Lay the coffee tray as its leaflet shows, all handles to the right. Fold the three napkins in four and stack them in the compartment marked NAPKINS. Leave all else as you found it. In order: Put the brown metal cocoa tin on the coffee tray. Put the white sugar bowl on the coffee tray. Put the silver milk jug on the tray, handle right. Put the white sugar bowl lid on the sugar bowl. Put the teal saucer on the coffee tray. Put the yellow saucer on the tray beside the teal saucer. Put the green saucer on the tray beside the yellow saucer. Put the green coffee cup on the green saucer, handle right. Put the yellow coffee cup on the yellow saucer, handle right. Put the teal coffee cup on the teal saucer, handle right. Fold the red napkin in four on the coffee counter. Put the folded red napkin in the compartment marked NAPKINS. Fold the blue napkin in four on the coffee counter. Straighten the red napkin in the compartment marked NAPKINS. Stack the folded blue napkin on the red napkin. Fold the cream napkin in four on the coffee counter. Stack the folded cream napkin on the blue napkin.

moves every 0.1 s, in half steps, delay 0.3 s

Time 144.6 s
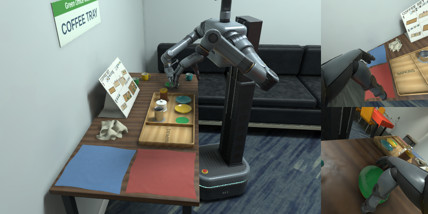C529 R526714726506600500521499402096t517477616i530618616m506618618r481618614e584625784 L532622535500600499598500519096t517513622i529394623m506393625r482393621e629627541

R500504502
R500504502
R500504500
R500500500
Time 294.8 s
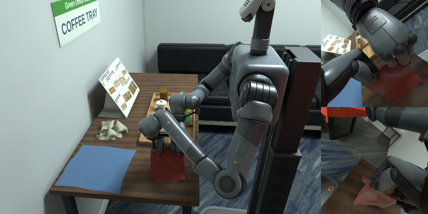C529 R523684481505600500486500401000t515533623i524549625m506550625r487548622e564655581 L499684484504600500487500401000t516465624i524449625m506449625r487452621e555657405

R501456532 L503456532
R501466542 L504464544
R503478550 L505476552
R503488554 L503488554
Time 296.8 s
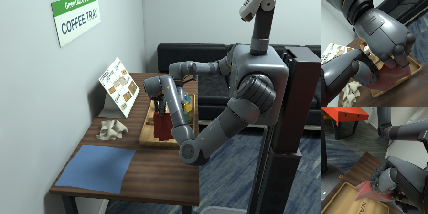C529 R525666532504600499487499401000t515533623i524549625m506550625r487548621e591638611 L501667535504600499486499401000t516465624i524449625m506448625r487452621e530653440

R502502557 L504500556e464458525
R502502557 L503500554e463454523
R504502556 L503504552e470458525
R503504552 L503506552e477462530
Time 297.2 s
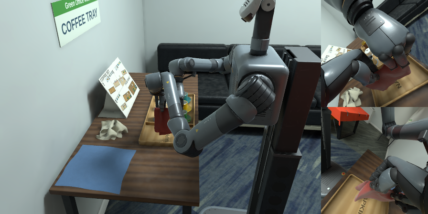C529 R526666545504600499487499401000t515533623i524549625m506550625r487548621e599634614 L502667548504600499486499401000t516465624i524449625m506448625r487452621e525647447

R504510544 L504508544e482466527
R504514536 L504512536e486472523
R503514528502500500500 L502514526e493484517
R503512518 L501512518
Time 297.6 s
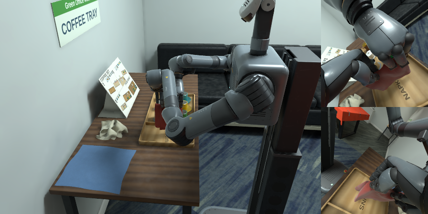C529 R526667557504600499487499401000t515533623i524549625m506550625r487548621e605631615 L503668560504600499486499401000t516465624i524449625m506448625r487452621e518638453

R501508508 L501506508
R500502502
hold
L500500500
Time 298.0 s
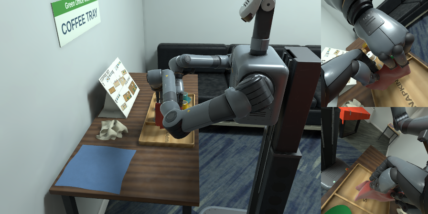C529 R527670563504600499487500401000t515533623i524549625m506550625r487548621e608630615 L503670567504600499486500401000t516465624i524449625m506448625r487452621e516633458

R500500500
hold
hold
hold
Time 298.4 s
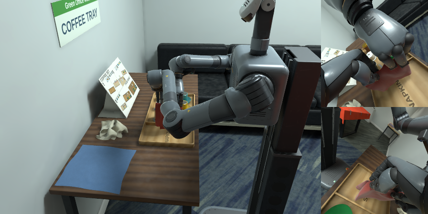C529 R527670564504600499487500401000t515533623i524549625m506550625r487548621e608630615 L503670567504600499486500401000t516465624i524449625m506448625r487452621e516634458

hold
hold
hold
hold
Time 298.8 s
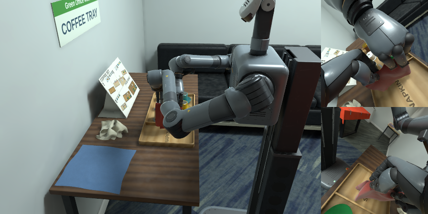C529 R527670564504600499487500401000t515533623i524549625m506550625r487548621e608630615 L503671567504600499486500401000t516465624i524449625m506448625r487452621e516634458

R501508506 L501508506
R502518512 L500516512
R502524512 L500522514500498498500
R502524510 L500524510
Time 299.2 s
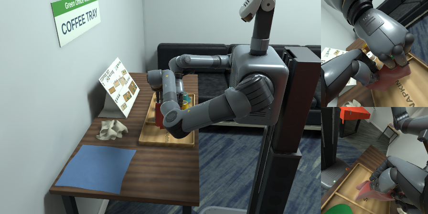C529 R527670564504600499487500401000t515533623i524549625m506550625r487548621e608630615 L503671567504600499486500401000t516465624i524449625m506448625r487452621e516634458

R500524500 L498524498
R498524486 L498524486
R496520478 L496522478
R498518476 L498518476
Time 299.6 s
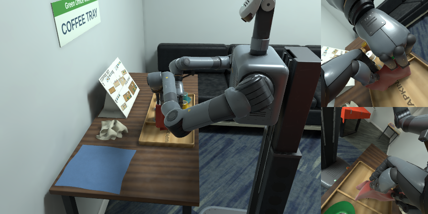C529 R527675566504600499487500401000t515533623i524549625m506550625r487548621e610631615 L504675570505600499487500401000t516465624i524449625m506448625r487452621e518634461

R498516476 L498518476
R498516476 L496518476
R498516476 L496516478
R496518476 L496518476
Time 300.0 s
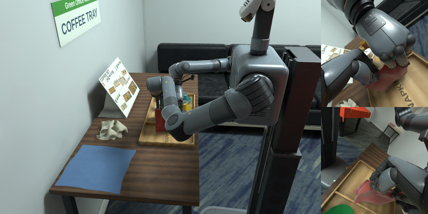C529 R527680563505600499487500401000t515533623i524549625m506550625r487548621e609633614 L503680566505600499487500401000t516465624i524449625m506448625r487452621e518637457

R496518474 L498518476
R498518476 L498518476
R498518478 L496518476
R498518478 L496518476
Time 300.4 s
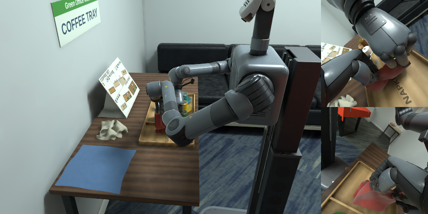C529 R526684557504600499487500401000t515533623i524549625m506550625r487548621e607636612 L502684561505600499487500401000t516465624i524449625m506448625r487452621e519639452

R498518476 L498520478
R496520476 L498520478
R496520478 L496518478
R496518478 L496520478
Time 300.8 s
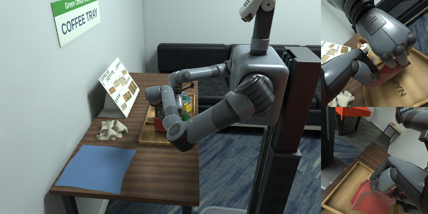C529 R525688552504600499487500401000t515533623i524549625m506550625r487548621e605639611 L502688556505600499487500401000t516465624i524449625m506448625r487452621e520641447

R499520480 L498520478
R499522480 L498522478
R496520478 L497522480
R498520478 L497520480
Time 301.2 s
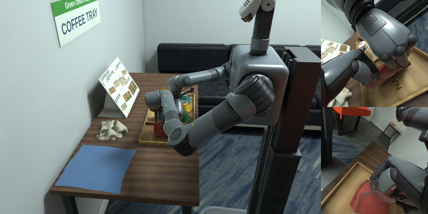C529 R524692547504600499487500401000t515533623i524549625m506550625r487548621e603642609 L501692551505600499487500401000t516465624i524449625m506448625r487452621e521643443

R499522480 L497522480
R497522482 L499522480
R499522480 L499522482
R499522480 L497522482
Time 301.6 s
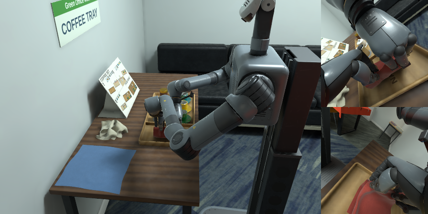C529 R524697543504600499487500401000t515533623i524549625m506550625r487548621e601645606 L500697546505600499487500401000t516465624i524449625m506448625r487452621e522645439

R499522480 L497522480
R497522482 L497522480
R497520484 L497520484
R498516486 L498516486
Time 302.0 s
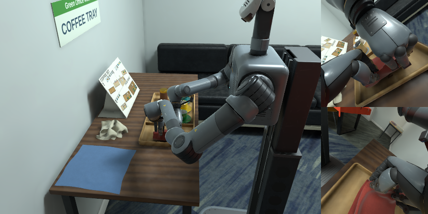C529 R523702539504600499487500401000t515533623i524549625m506550625r487548621e599648604 L500702542504600499487500401000t516465624i524449625m506448625r487452621e524646436

L501508492
R502502498
L500500500
hold
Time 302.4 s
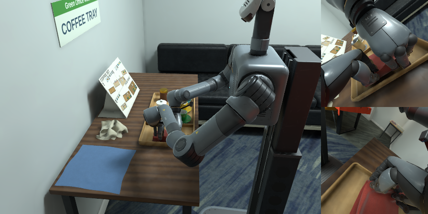C529 R523707535504600499487500401000t515533623i524549625m506550625r487548621e598650602 L499707538504600499487500401000t516465624i524449625m506448625r487452621e525647434

hold
Lt501488497
Rt503506498i500499499m500502499r500505500 Lt501494498i500501499m500498499r500495501
Rt502497500i501512501m500512500r499513500 Lt501504499i501489500m500488500r499483502
Rt502491501i501515500m500514500r498521500 Lt500511500i502483501m500485500r498481500
Rt501488501i502518501m500516500 Lt500513500i502483500m500486500r499487499
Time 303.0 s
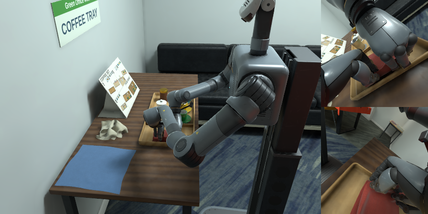C529 R523707535504600499487500401000t515533623i524549625m506550625r487548621e598650601 L499707538505600499487500401000t516465624i524449625m506448625r487452621e525647434

Rt500492501i501512500m500510500r499510500 Lm500491500r499492498
R500500498t500497500i501508500m500510501r500505500 Lt500506501r500495499
Ri501507500m500509501r500504500 Lt500505501
Ri501507500m500509501
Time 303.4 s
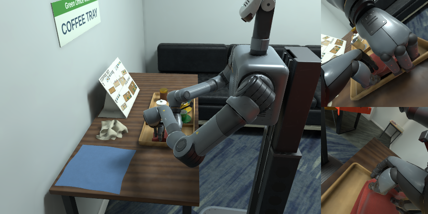C529 R523707535504600500487500401019t517527624i525563625m506562624r486566621e598650601 L499707538504600499487500401021t517472623i525434626m506434624r486435622e525647434

Ri501507501m500509502 Lt500505501
Ri501507501 Lt500506501
Ri501507501m500507503r500501500 L499502496
Ri501508501 L499502494t500506501
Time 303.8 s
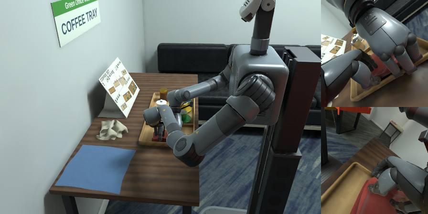C529 R523706535504600499487500401027t517524624i525567624m506568623r485571621e598650602 L499707539504600499486500401028t517474623i526430625m506430624r485430621e525647434

R498504490m500507503r500499500 L499502492t500507501
R498504488 L498502490
R500504486 L498502488t500508501
R500504486i501508502 L498502488
R500504486m500507503 L498502488
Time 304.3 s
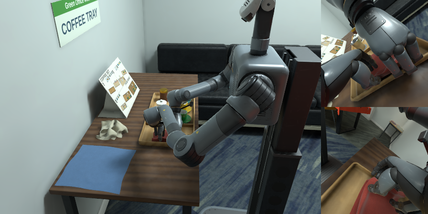C529 R523706535504600499487500401029t517524624i526569624m506570624r485572621e598650602 L499707538504600499486500401028t517474623i526430625m506430624r485430621e525647434

L498502490t500509502
R500506490m500507503
Lt500509501
hold
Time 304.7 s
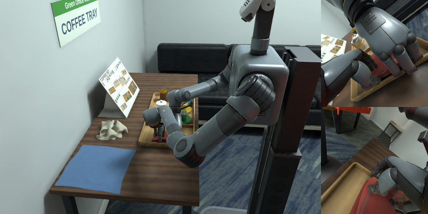C529 R523706534504600499487500401030t517524624i526569624m506570624r485571621e598651601 L499707537504600499487500401029t517475623i526430625m506430624r485430621e525647432

Ri501509501 Lt500510501
R501504492 L499502492t500510501
R500496488 L498490488
R499484484 L497478484
R499470480i500498500m500506501 L495468483502500500500t500503500
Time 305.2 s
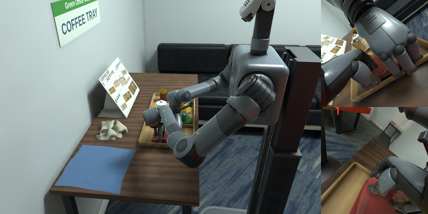C529 R523706534504600499487500401030t517524624i526570625m506570625r485571621e597651601 L499706537504600499487500401029t517476624i526430625m506430624r485430621e525647432

R497464480i499494500m500497499 L497462482t500495499
R496462478i499493499m500494498 L498462478t500493499
R498464478500502498500 L498462478
R498464476m500497499 L498466476
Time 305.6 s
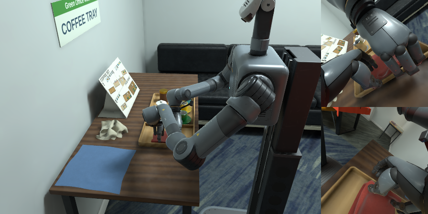C529 R522701530504600499487500401036t517524624i526576626m506577627r485571621e596651601 L498701533505600500487500401037t517483625i526430625m506430624r485430621e525646429

R496466474500500500500 L496466474
R496472476 L496472476t500499500
R497480482 L497480482
R498490490 L499490492
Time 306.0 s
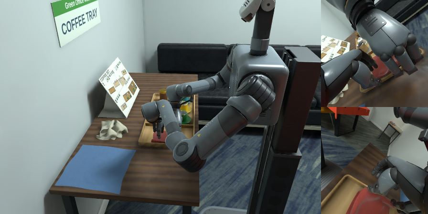C529 R522693525505600499486500401030t517523624i526570625m506571625r485571621e593651600 L498693528504600500487500401031t517478624i526430625m506430624r485430621e524644424

L500496498
hold
hold
R502502510e508500501 L502504510
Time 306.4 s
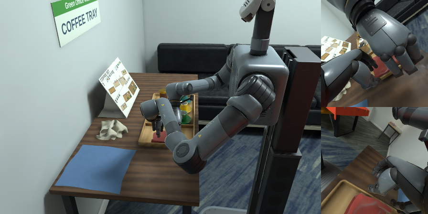C529 R521690522505600499486500401030t517523624i526570625m506570625r485571621e590652599 L497689525505600500487500401031t517477624i526430625m506430624r485430621e524642420

R502504524e515496506 L502506524
R500508536 L500508536
R499510543 L499510543
R500510547 L502512544
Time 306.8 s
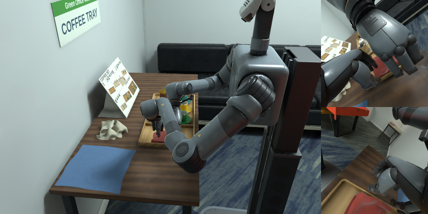C529 R521690523505600499486500401030t517523624i526570625m506570625r485571621e590652599 L497690527505600500487500401031t517477624i526430625m506430624r485430621e524642421

R502512546 L502512546
R502512546 L502512546
R502512544 L500514545
R502516544 L501518542
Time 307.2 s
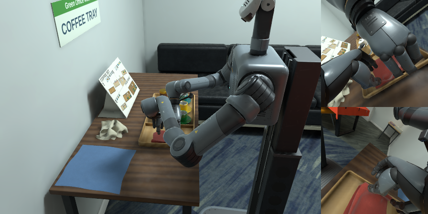C529 R521692533505600499486500401030t517523624i526570625m506570625r485571621e594649602 L498692536505600499486500401031t517477624i526430625m506430624r485430621e522643429

R501522542500498500500 L503522542
R500530536 L503528538500500502500
R501534530 L501534532
R502538526 L502538524
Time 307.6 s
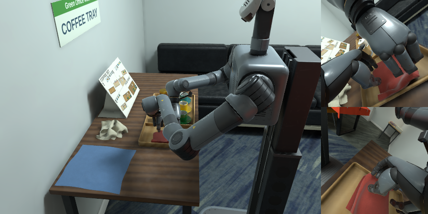C529 R522696543505600499486500401030t517523624i526570625m506570625r485571621e599646605 L498696546505600499486500401031t517477624i526430625m506430624r485430621e521644439

R503538520 L501536518
R502530514 L502530514
R502522510 L502522510
R501512504 L503512506
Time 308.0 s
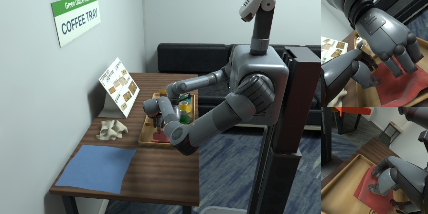C529 R522703550505600499487500401030t517523624i526570625m506570625r485571621e601645606 L498703553504600499486500401031t517477624i526430625m506430624r485430621e522645447

hold
hold
hold
hold
